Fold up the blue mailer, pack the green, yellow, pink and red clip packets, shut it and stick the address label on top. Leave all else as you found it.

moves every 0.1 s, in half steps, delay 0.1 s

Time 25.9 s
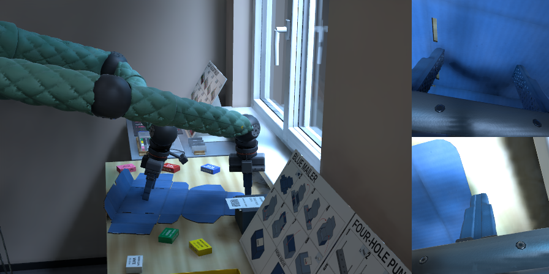C517 R534696715505600500599495491000e435597643 L452700730474597502491500400090e409614836

hold
R496498498
R498502500500500500500
R496518500
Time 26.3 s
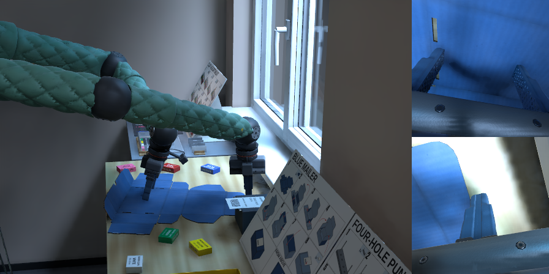C517 R534697715506600500599494491000e435597643 L452700730475597502491500400090e409614836

R494532498
R488522499 L496524500
R486502499500500500500
R488488497
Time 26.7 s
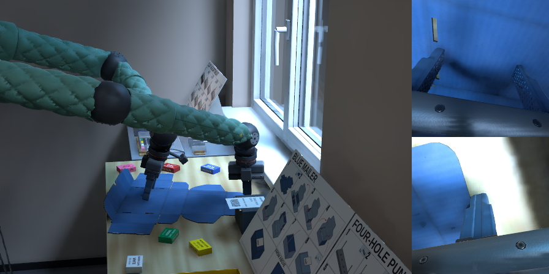C517 R533701716506600500599494491000e435600643 L452700730474597502491500400090e409614836

R492472499
R490454499
R486440499e506474500
R480430499501500508500e506472504
